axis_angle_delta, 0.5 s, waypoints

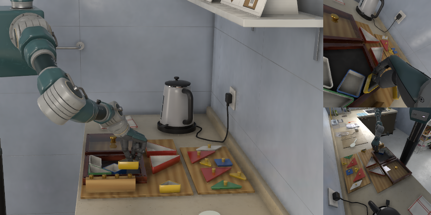R 372 -196 80, 3 2 -100, 91 40 4, 0, tips 14 41 123, 24 51 125, 6 53 124, -10 42 56, -22 42 51. Base. Camera -150 -1790 744, 35 90 -27, 93 -36 2

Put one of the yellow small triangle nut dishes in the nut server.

position: 0.1 0.0 -0.9; rotation: -0.03 -0.46 0.89 2.5; thumb: 0.7 4.0 -2.5; index: -0.7 -2.1 -1.2; middle: -0.2 -1.9 -1.2; ring: 0.0 0.0 0.0; little: 0.1 0.0 0.0
base: 0.0 0.0 0.0
